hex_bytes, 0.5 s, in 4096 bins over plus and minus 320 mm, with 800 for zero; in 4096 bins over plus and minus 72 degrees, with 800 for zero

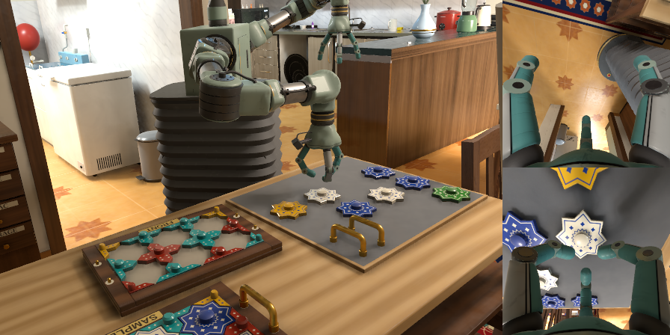R 165 444 1108, 0 100 0, -13 0 99, 37, tips 0 -27 132, 23 13 133, -23 13 133. L 318 207 1719, 0 100 0, -17 0 -99, 142, tips 0 82 147, 71 -41 147, -71 -41 147. Base. Camera 507, -2 34 94, 100 6 0

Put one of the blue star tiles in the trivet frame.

4D29D28057F97FD87FBD38008008008008008008008008008027FB801800800800000800800800800800800800800800800800800
